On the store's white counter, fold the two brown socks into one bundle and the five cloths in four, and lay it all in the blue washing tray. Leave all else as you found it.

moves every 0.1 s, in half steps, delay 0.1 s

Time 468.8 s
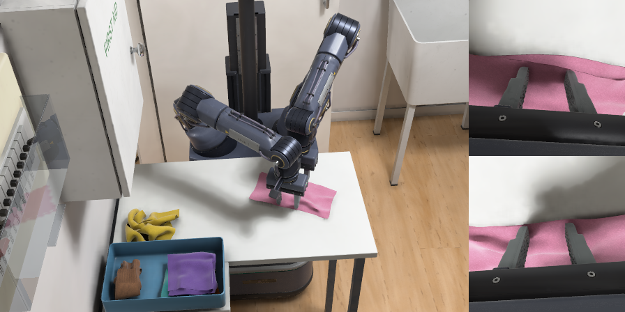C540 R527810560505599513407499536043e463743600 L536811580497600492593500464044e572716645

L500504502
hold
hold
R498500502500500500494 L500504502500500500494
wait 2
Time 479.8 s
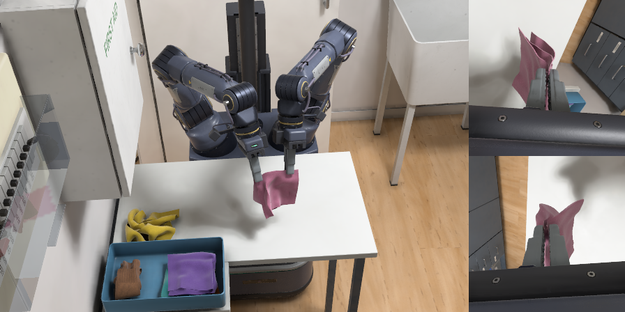C540 R504766540516592464478539589006e446723622 L526766546495590458527460412004e568717638

R434492448474516499500 L438492438474512497500
R430492444472516499500 L434492434470514497500
R430492442470516499500 L432490432468512497500
R432492442470514499500 L434492432470510499500
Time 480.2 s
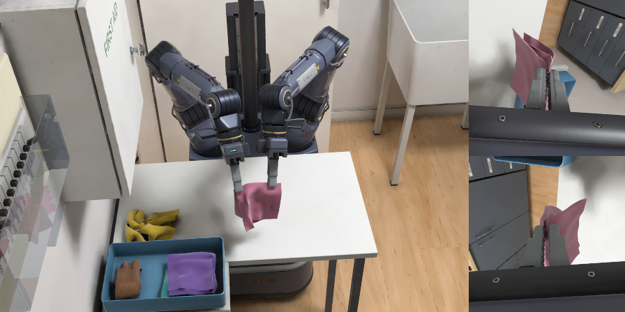C540 R491765529512583446488556582006e440721626 L513765533492582443518445418004e561720631

R434494444472512499500 L436494432470510499500
R438496444474510499500 L442496434472508501500
R442498444474508501500 L442496436472506501500
R444498442474508501500 L444498436472504501500
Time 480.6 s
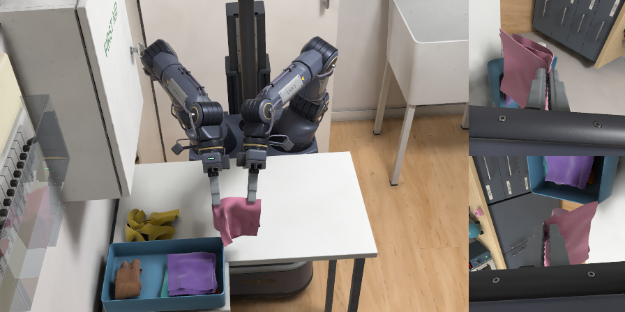C540 R476764516507570429495571570006e437721628 L499764518488569428512429430004e552723623

R446498444474506501500 L446498438474504501500
R448498444474506501500 L450498440474504503500
R450500446476506501500 L452498440476504503500
R454498448480506501500 L456498444478502503500
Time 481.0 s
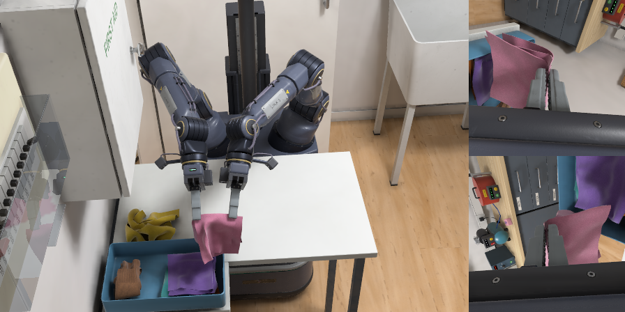C540 R465764503503556417498583556003e436723625 L487765504485554417511418444004e542729616

R460498453482504501490 L462498449480502503500
R463500455486504504500 L466498453482502501500
R467504457488504504500 L469502455486502502500
R469506459490502502500 L471506457488502502500
